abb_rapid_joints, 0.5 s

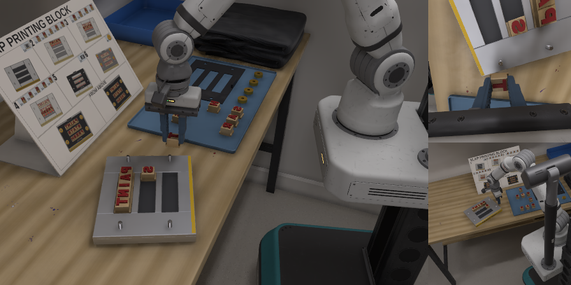R joints -22 27 109 0 44 115, 524 183 76, 0 -1 -100, 100 -6 0, 25. Torso joints 434. Camera 397 988 655, 4 -81 -59, -100 -8 5
MoveAbsJ [-21.6,27.4,109.2,-0.4,43.6,115.5], vmax, fine, tool0;
g_MoveTo 25.0;
Set_torso [434.0];

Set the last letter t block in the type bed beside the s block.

MoveAbsJ [-29.6,36.6,93.2,0.4,50.1,110.3], vmax, fine, tool0;
g_MoveTo 19.0;
